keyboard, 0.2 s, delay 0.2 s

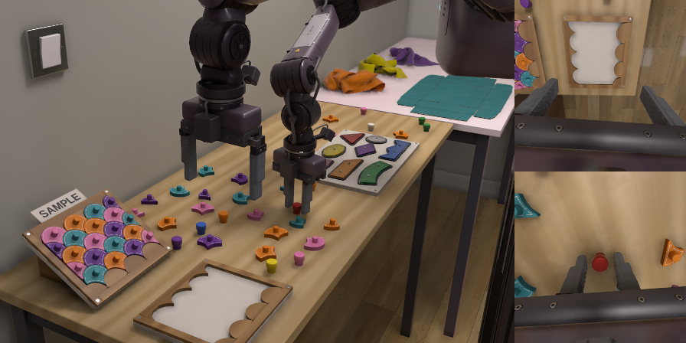R 95 588 1161, 0 100 0, 74 0 -68, 35. L -48 373 814, 0 100 0, 84 0 -55, 110. Base. Camera 609, 1 40 92, 100 -1 0

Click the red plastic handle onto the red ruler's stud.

R> s1 x35
